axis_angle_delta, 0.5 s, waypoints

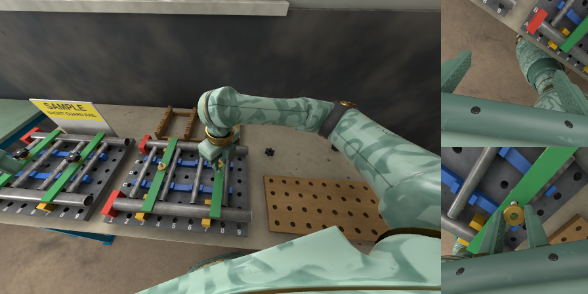R 389 -82 132, 1 2 -100, 52 -85 -1, 26. L 348 332 327, 0 -1 -100, 0 -100 1, 110. Base. Head -15 51. Camera 140 -20 525, 61 -16 -77, -26 -97 0

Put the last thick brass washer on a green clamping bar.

right position: -0.2 0.0 -0.9; gripper: 0.0
left position: 0.0 0.0 0.0; rotation: 0.93 -0.35 0.14 0.4
base: 0.0 0.0 0.0
